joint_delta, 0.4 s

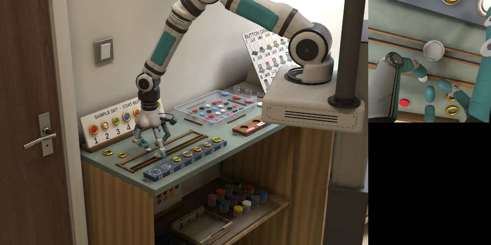R joints 3 57 95 0 28 -28, 603 -27 37, -1 0 -100, 91 42 0, 26, tips 0 -21 132, 112 -36 129, 12 17 132, -12 18 132, -112 -36 130. Torso joints 850. Base. Camera -89 1738 955, 28 -87 -40, -95 -30 -1

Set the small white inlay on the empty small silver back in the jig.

R517530456494507493499t500500500i501500499m500500500r500499500l499500499 B500500500
